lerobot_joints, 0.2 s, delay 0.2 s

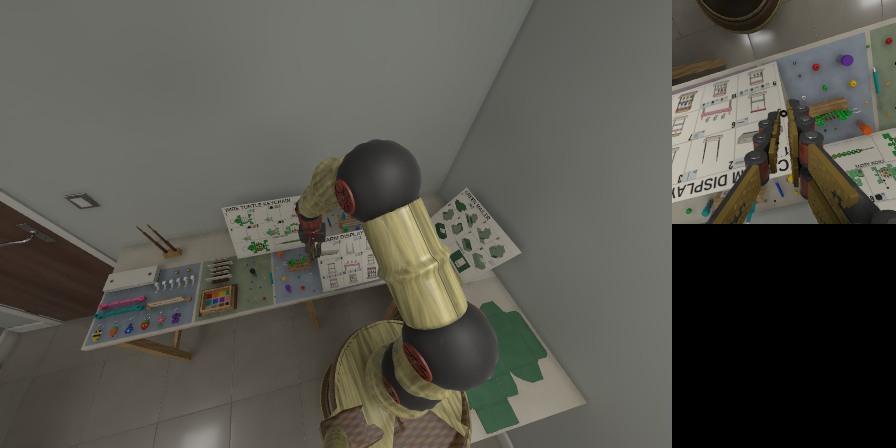R joints -11 6 39 100 -1 35 32, 510 90 317, 0 -1 -100, 35 94 -1, 7. Torso joints 426. Base. Camera 48 169 1110, 58 -21 -79, -33 -94 0
{"j1.pos": -10.8, "j2.pos": 5.7, "j3.pos": 38.8, "j4.pos": 100.1, "j5.pos": -0.7, "j6.pos": 35.0, "j7.pos": 31.6, "grip.pos": 6, "t1.pos": 425.6, "forward.pos": 0.0, "left.pos": 0.0, "turn_left.pos": 0.0}

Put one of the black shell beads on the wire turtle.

{"j1.pos": -18.4, "j2.pos": 4.0, "j3.pos": 39.7, "j4.pos": 102.5, "j5.pos": 0.4, "j6.pos": 33.7, "j7.pos": 27.2, "grip.pos": 5, "t1.pos": 425.6, "forward.pos": 0.0, "left.pos": 0.0, "turn_left.pos": 0.0}
